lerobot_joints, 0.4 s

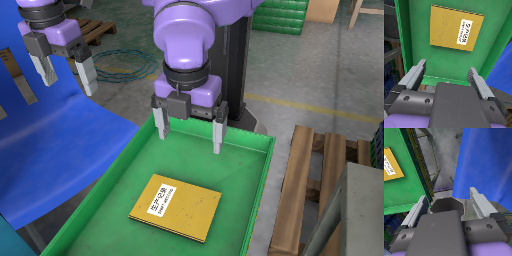R joints 141 -2 22 90 2 -63 44, 530 -101 235, 0 0 -100, 0 -100 0, 94. L joints 118 29 48 91 -41 -77 68, 543 161 183, 0 0 -100, 0 -100 0, 94. Torso joints 516. Camera 879 315 536, -68 -30 -67, -38 93 -4
{"right_j1.pos": 141.3, "right_j2.pos": -1.7, "right_j3.pos": 21.8, "right_j4.pos": 90.2, "right_j5.pos": 2.0, "right_j6.pos": -62.9, "right_j7.pos": 44.4, "right_grip.pos": 100, "left_j1.pos": 118.4, "left_j2.pos": 29.2, "left_j3.pos": 48.5, "left_j4.pos": 90.9, "left_j5.pos": -41.3, "left_j6.pos": -77.4, "left_j7.pos": 68.5, "left_grip.pos": 100, "t1.pos": 515.8}

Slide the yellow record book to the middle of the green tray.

{"done": true}
